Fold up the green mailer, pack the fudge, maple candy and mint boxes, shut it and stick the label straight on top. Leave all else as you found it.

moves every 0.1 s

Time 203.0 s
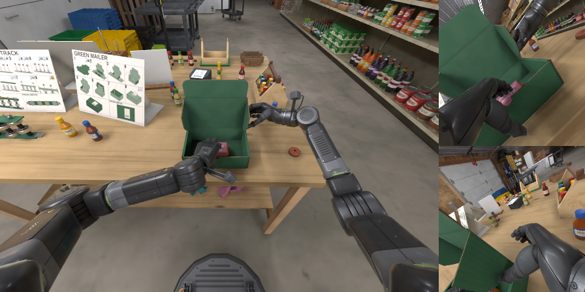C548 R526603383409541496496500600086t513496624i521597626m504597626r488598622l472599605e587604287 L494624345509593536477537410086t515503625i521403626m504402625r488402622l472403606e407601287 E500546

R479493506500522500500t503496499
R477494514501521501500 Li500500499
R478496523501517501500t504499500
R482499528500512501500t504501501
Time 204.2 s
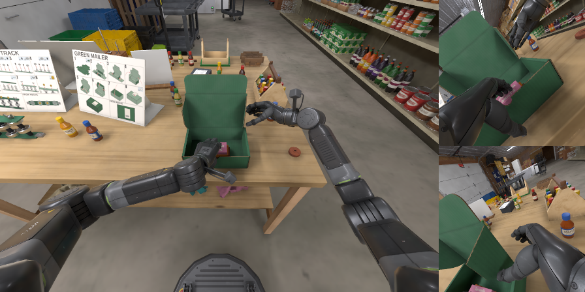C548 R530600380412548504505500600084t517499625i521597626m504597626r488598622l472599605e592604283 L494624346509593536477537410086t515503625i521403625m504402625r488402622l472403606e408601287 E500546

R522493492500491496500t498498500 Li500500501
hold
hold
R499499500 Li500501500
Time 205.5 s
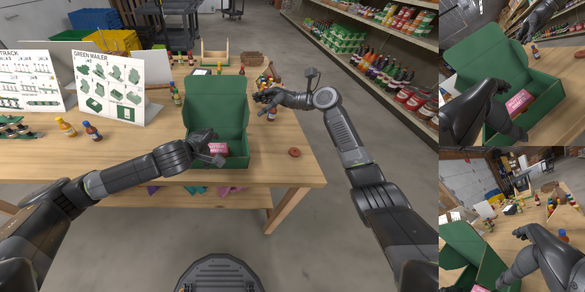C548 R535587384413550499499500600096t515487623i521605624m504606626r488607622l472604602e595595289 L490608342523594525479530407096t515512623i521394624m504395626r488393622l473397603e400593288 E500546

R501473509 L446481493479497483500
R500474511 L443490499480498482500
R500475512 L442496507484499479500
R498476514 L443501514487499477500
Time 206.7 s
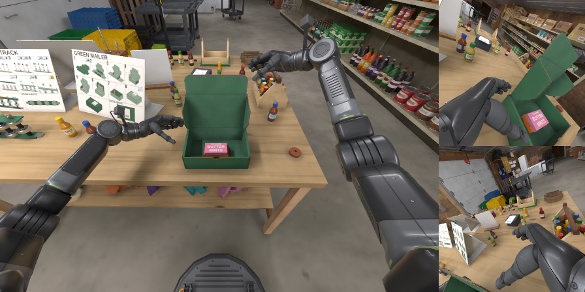C548 R528563402414551499499500600096t515487623i521606624m504606626r488607622l472604602e581573307 L459608368593534487486500401096t515512623i521394624m504394625r488393622l472395602e392599275 E500546

R477493502 L540511507e526515512
R476495499500501498500 L533510496500499498500e511509502
R475497497500501497500 L522512491
R475498497500500497500 L510513492
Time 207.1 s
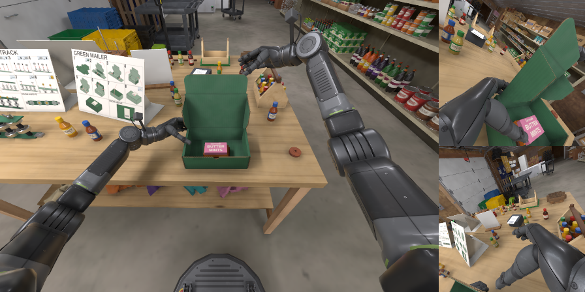C548 R519562403415553500500500600096t515487623i521606624m504606626r488607622l472604602e577571309 L472613370595527487487500401096t515512623i521394624m504394625r488393622l472395602e399604277 E500546

R475498497500500497500 L504513494
R481499497500500498500 L502510496i500501500
R490499498 Li500501501
R499499499 Lt494500500i500501501
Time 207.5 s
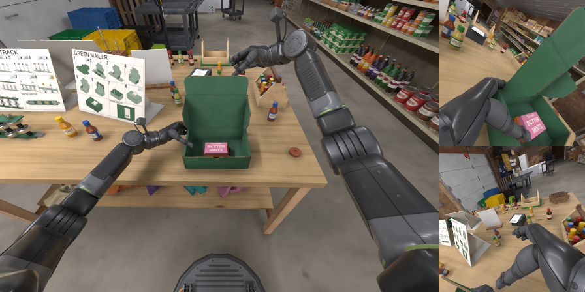C548 R511562402417556500500500600096t515487623i521606624m504606626r488607622l472604602e573571310 L473616369596527487487500401096t521512623i521394624m504394625r488393622l472395602e401605276 E500546

Lt492500500
Lt490499500
Lt489498500i500503501
Lt489497500
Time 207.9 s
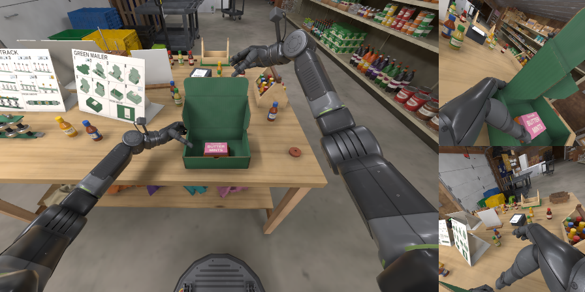C548 R511562402417556500500500600096t515487623i521606624m504606626r488607622l472604602e573571310 L473616369595527487487499401096t520514623i521394624m504394625r488393622l472395602e400605276 E500546

R502499498 Lt488497500
Lt488496500
Lt487497500
hold
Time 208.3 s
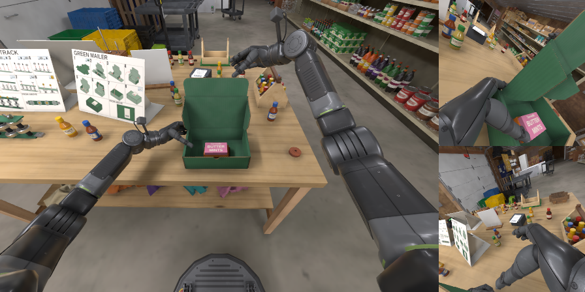C548 R512562402417556500500500600096t515487623i521606624m504606626r488607622l472604602e574571310 L473616369595527487487499401096t519513623i521395624m504394625r488393622l472395602e400605276 E500546

Lt487497499
Lt486496499i500501500
R500498496 Lt486495499i500501500
R496498482500500498500 Li500499500
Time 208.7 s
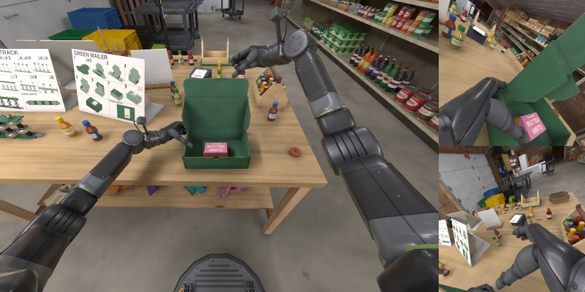C548 R511561401417556500500500600096t515487623i521606624m504606626r488607622l472604602e574571310 L473615369596527488487499401096t516513622i521396625m504394625r488393622l472395602e400605276 E500546

R491499466500500496500 Lt489496500i500499500
R484501457500500493500e518513491 Lt491496500
R479503458500500490500
R473505461500499487500 Lt491496500
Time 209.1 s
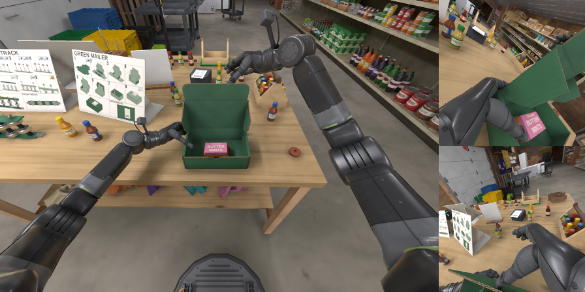C548 R505563386424565501500500600096t515488623i521606624m504606626r488607622l472604602e580576307 L473616369595527487487499401096t516511623i521394624m504394625r488393622l472395602e400605277 E500546

R470507463500499486500 Lt493497500
R467509466500499485500 Lt495498500
R465510467500499484500 Lt492497499
R465511470500499483500 Lt497498500
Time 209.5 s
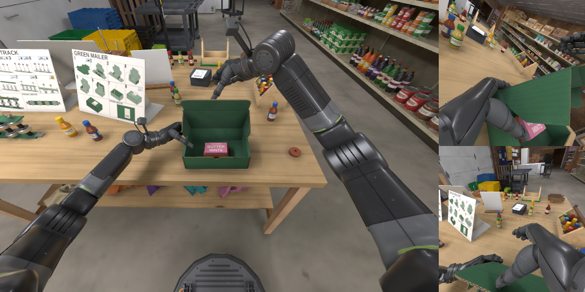C548 R493567372439579500499500600096t515489623i521606624m504606626r488607622l472604602e577575309 L473616369595527487487499401096t518510623i521394624m504394625r488393622l472395602e400605277 E500546

R468513470500500482500 Lt493498499
R475516470500500483500t501498499 Lt500500499
R482519470500500485500 Lt494499499
R490514479500500490500t501497499 Lt494498500
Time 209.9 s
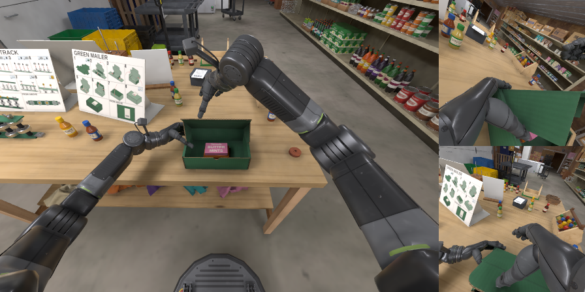C548 R484575361458591500499500600096t515489623i521606624m504606626r488607622l472604602e569571311 L473616369595527487487499401096t519511622i521394624m504394625r488393622l472395602e401605276 E500546

Rt501496499 Lt493497501
Lt494496501
hold
hold
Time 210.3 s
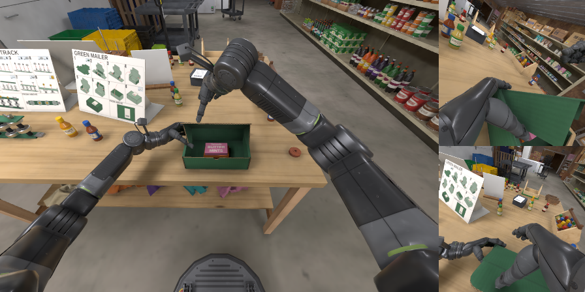C548 R484575360460591500500500600096t516488623i521606624m504606626r488607622l472604602e568571311 L473616369595527487487499401096t519511623i521394624m504394625r488393622l472395602e400605276 E500546

R500505492501501499500t499503501i500495501m500494500r500494500l500497502
R500511485502501497500t499509501i500489501m500489500r500489500l500492504
R499516482503501495500t500510501i500493501m500489500r500488500e503505498
R499517485502501493500t500506500i500495500m500496500r500495500l501493503
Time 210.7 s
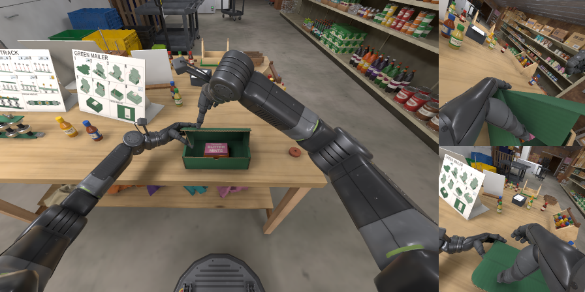C548 R483580356464593503501497600083t516498624i521597626m504595626r488595622l472597606e569573311 L473616369595527487487500401096t519510623i521394624m504394625r488393622l472395602e400605276 E500546

R499519488501501491500t500504500i500496500m500496500r500496500l500499501
R499520490500501490500t499505501i500497500m500499500r500498500l500498501
R499521494500500491500t500518501i500492501m500494500
R499521498500500492500t500529499i500486501m500492500
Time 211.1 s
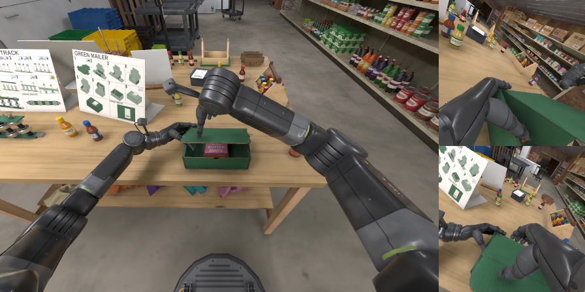C548 R483588353476597503501497600066t516509625i521589626m504591626r488593622l472594607e567574311 L473616369595527487487499401096t519510623i521394624m504394625r488393622l472395602e401605277 E500546

R500521504500500494500t501526497i500486500m500492499
R501518509500500496500t499484499i500506499m500503500
R502516514498500498500t498470499
R501513516495500499500t498466498
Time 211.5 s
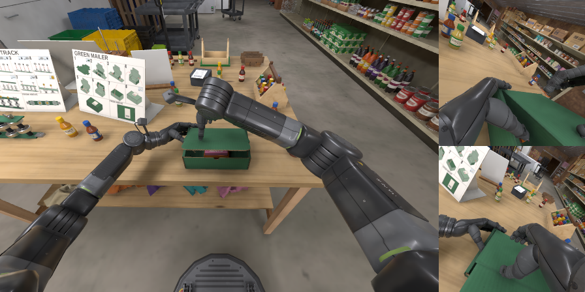C548 R483596357481598501501499600071t515505625i521591626m504592626r488593622l472594607e565575311 L473616369595527487487499401096t519510623i521394624m504394625r488393622l472395602e401605277 E500546

R501512516490500500500t499478497
R501510514486500501500t499486498
R501506508489500501500t499493499
R501501503t499499499
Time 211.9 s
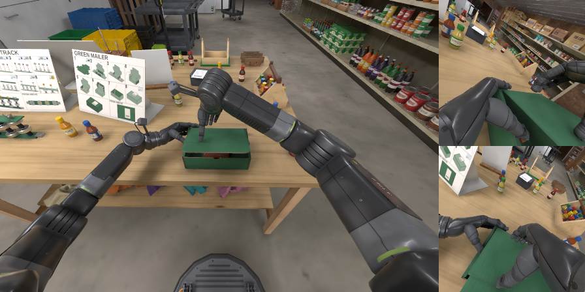C548 R483599361481597486501514599088t515489622i521592625m504592626r488593622l472594607e561575311 L473616369595527487487499401096t519510623i521394624m504394625r488393622l472395602e401605276 E500546

Rt499503500
Rt499506501
Rt499508501
Rt500508501
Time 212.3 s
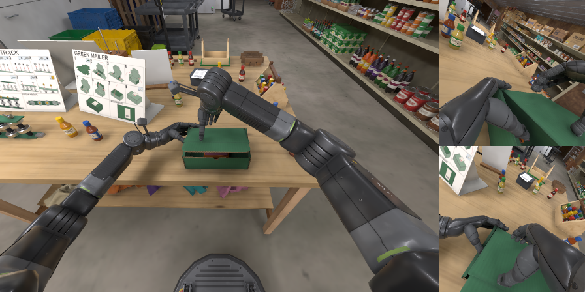C548 R483599361481597486501514599082t514495623i521592625m504592626r488593622l472594607e561575311 L473616369595527487487499401096t519510623i521394624m504394625r488393622l472395602e401605276 E500546

Rt500507501
R501496495t500506501
R501491488500500500500
R501486482499500500500t500503500e504494502
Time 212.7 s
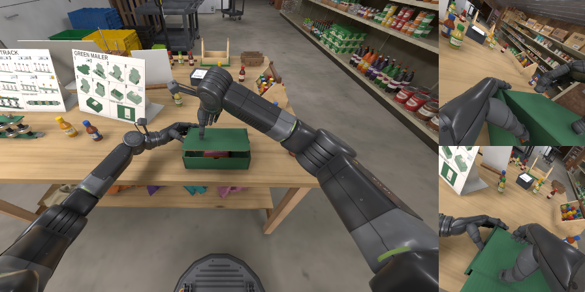C548 R483597358481597486501514599074t515503624i521592625m504592626r488593622l472594607e561574311 L473616369595527487487499401096t519510623i521394624m504394625r488393622l472395602e401605276 E500546

R500484480e505491502
R500485480e507486503
R500488479t501498500e509483503
R501495480502500500500e512485502
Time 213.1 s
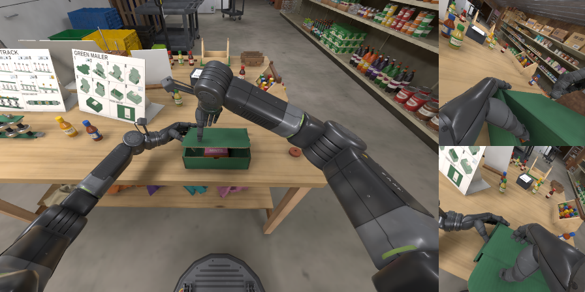C548 R483592350481597486501514599073t515504624i521592625m504592626r488593622l472594607e564569313 L473616369595527487487499401096t519510623i521394624m504394625r488393622l472395602e401605276 E500546

R501505481504500500500e512493500
R501513485508500500500t500497500
R501517487513500500500
R500514491513500500500
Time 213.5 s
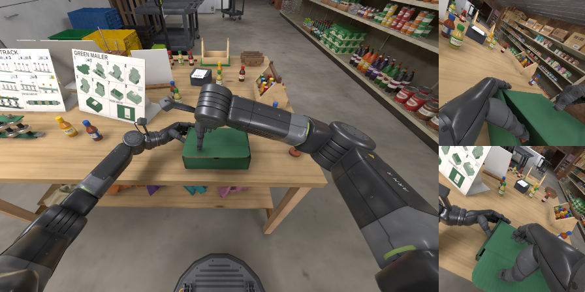C548 R483597345481598499501501600074t516503624i521592625m504592626r488593622l472594607e568569312 L473616369595527487487499401096t519510623i521394624m504394625r488393622l472395602e400605276 E500546

R500507495
Rt499498500
R501500499t500498500
hold
R501501498
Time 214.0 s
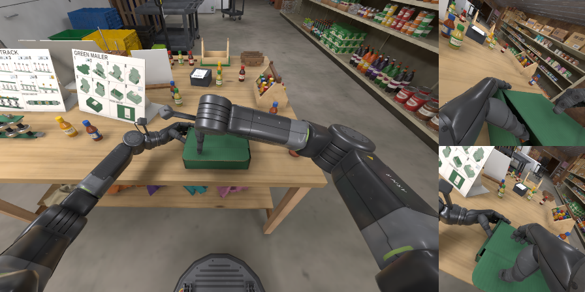C548 R483598345481598502501498600075t515502624i521592625m504592626r488593622l472594607e569571312 L473616369595527487487499401096t518510623i521394624m504394625r488393622l472395602e400605276 E500546

R501505496499500500500t500497500
R501510493498500500500
R501513490503500500500
R501514489510500500500
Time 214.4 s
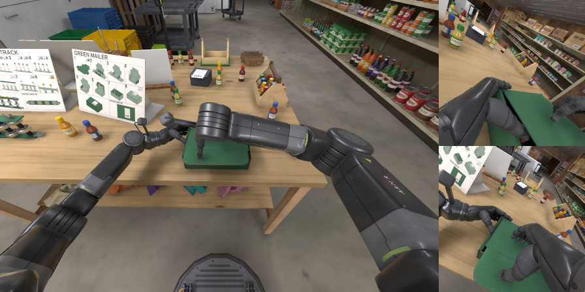C548 R483602342481598504501496600076t515501624i521592625m504592626r488593622l472594607e569573311 L473616369595527487487499401096t518510623i521394624m504394625r488393622l472395602e400605276 E500546

R501513490516500500500t499498500
R501512492519500500500
R500511494521500500500e503508497 Lt497498500
R500513497521500499500 L500502499
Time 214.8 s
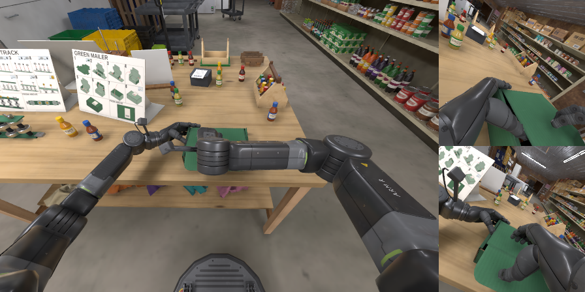C548 R483606341481594528502471596075t515502625i521592625m504592626r488593622l472594607e571577310 L473616369595527487487500401096t518509623i521394624m504394625r488393622l472395602e400605277 E500546

R500512500522500499500 Lt495498500
R501511502520499500500t499497500 Lt496498500
R501507502514499500500 Lt495498500
hold
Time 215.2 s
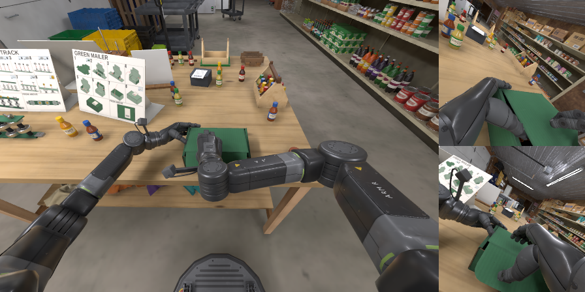C548 R483608342481586548500451587078t515499625i521592625m504592626r488593622l472594607e571580309 L473616369595527487487500401096t518509623i521394624m504394625r488393622l472395602e400605277 E500546

Lt499499500
Rt498501500 Lt495499500
Lt495499500
R501501502t498502499 Lt497499500
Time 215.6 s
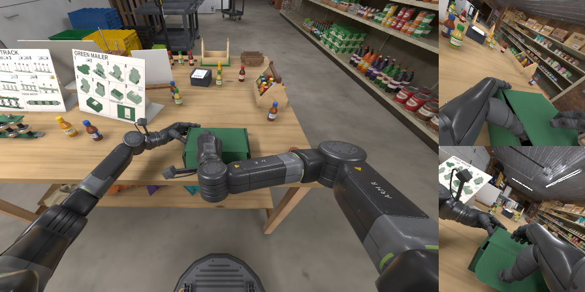C548 R483609342481586548500451587078t515499625i521592625m504592626r488593622l472594607e571580308 L473616369595527487487500401096t518509623i521394624m504394625r488393622l472395602e401605277 E500546

R501502503504501500500 Lt495498500
R502504505510501500500
R502503506513501500500t499503500
R502498507510500500500e499498501
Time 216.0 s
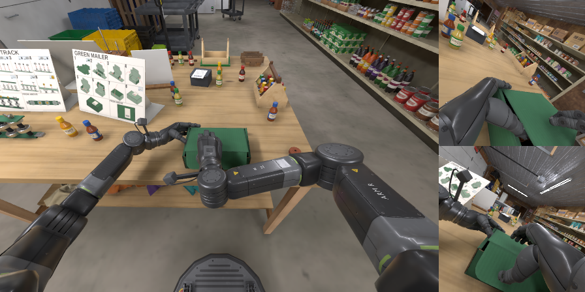C548 R483609344482580557501442581077t515500624i521592625m504592626r488593622l472594607e570582308 L473616369595527487487500401096t518508623i521394624m504394625r488393622l472395602e401605277 E500546

R501492508504500500500t498503501
R502489510498500500500
R502488512492500500500t499505501
R502487513488500500500
